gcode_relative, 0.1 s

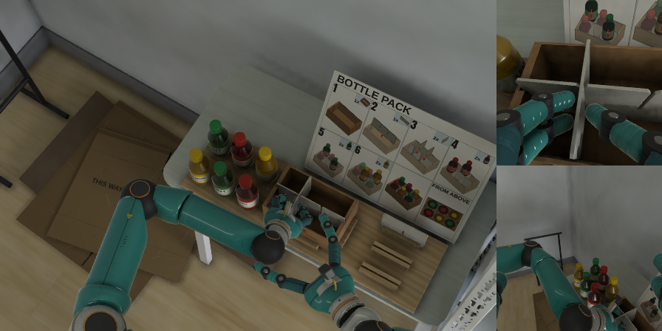R 385 -49 455, 47 85 -24, 88 -48 3, 126, tips 0 -75 146, 12 74 147, -12 74 147. L 584 52 91, 72 9 -69, 3 -99 -11, 9, tips 0 14 145, 12 -12 147, -12 -12 147. Camera 2 -255 1768, 34 25 -91, 45 -89 -7

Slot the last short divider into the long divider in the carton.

T2 G91 G1 X0.6 Y-3.4 Z16.7 A0.0 B0.0 C-2.0 S35.2
T2 M100 (thumb) 0.0 -1.2 0.1
